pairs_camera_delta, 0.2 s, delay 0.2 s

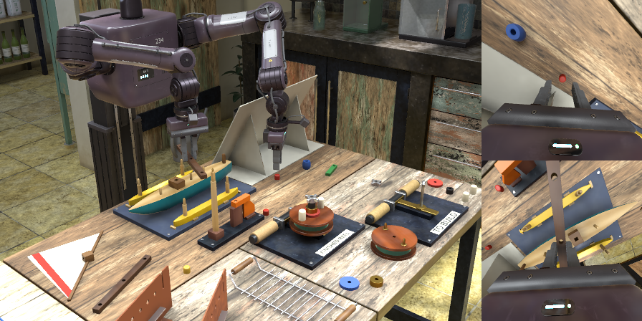R -151 -14 1735, 3 91 42, -93 18 -33, 17. L 120 8 1937, 2 91 42, -19 41 -89, 40. Base. Camera 1677, -3 -91 -42

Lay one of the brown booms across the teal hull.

R: position x=+19 y=+4 z=+89 rotation rx=-0.7 ry=-20.7 rz=-9.8 grip=-17 | L: position x=+1 y=+0 z=+0 | base forward=+0 left=+0 turn_left=+0.0
